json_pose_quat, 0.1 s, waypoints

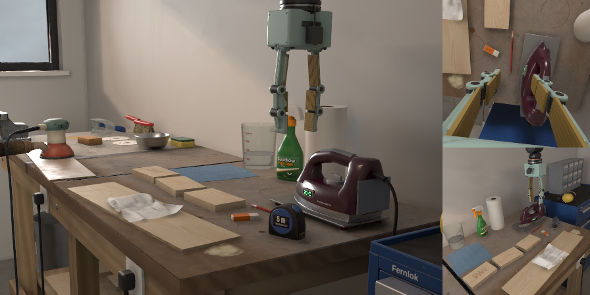R 887 -18 221, -1 1 -100, 100 0 -1, 70. Camera 114 -993 363, 50 85 -16, 86 -51 0
{"arm": {"position": [0.887, -0.018, 0.221], "rotation": [0.007, -0.708, -0.706, 0.003], "gripper": 0.070}}

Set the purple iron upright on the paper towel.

{"arm": {"position": [0.945, -0.059, 0.216], "rotation": [-0.002, -0.712, -0.703, 0.001]}}
